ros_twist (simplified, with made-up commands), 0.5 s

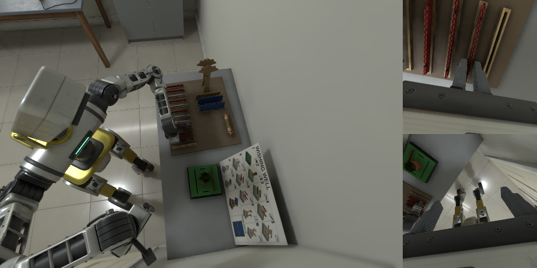R 450 -143 449, 0 0 -100, -10 -100 0, 110. L 321 292 37, 12 9 -99, 59 -81 0, 13. Base. Camera 584 -62 1123, -13 38 -92, 91 42 4

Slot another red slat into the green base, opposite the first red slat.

right_twist: {linear: {x: 0.000, y: 0.000, z: 0.000}, angular: {x: 0.00, y: 0.00, z: 0.00}}
right_gripper: {position: 0.110}
left_twist: {linear: {x: 0.000, y: 0.001, z: 0.000}, angular: {x: 0.00, y: -0.01, z: 0.00}}
left_gripper: {position: 0.000}
cmd_vel: {linear: {x: 0.000, y: 0.000}, angular: {z: 0.000}}
